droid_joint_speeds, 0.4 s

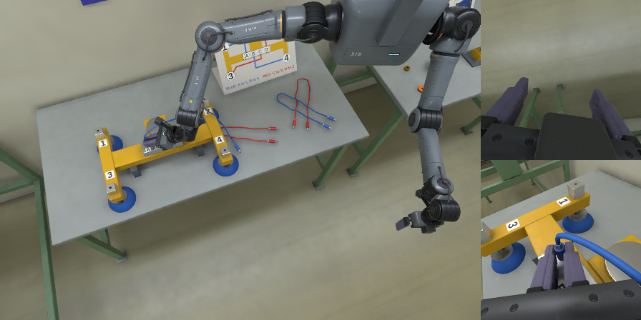R joints -6 86 -35 76 -35 -54 -15, 269 -864 171, -4 -87 -49, -100 4 0, 15. L joints 35 -4 -7 64 4 -99 4, 618 176 136, 0 0 -100, 0 -100 0, 94. Torso joints 534. Base. Camera 911 -497 1335, -43 1 -90, 1 100 1

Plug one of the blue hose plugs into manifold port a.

[0.01, -0.05, 0.00, -0.02, 0.01, -0.01, -0.02, 1.00, -0.01, 0.01, 0.00, 0.01, 0.00, -0.01, 0.00, 0.00, -0.001, 0.000, 0.000, 0.000]
